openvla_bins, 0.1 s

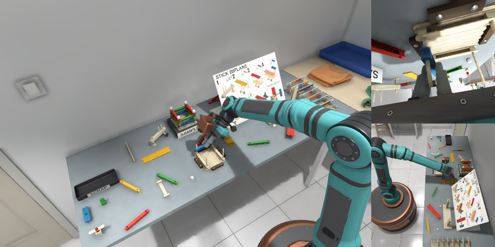R 98 99 1132, -55 79 28, 47 56 -68, 11. Base. Camera 902, -9 -73 -67

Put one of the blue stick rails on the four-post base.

128 130 130 128 128 128 0 128 128 128
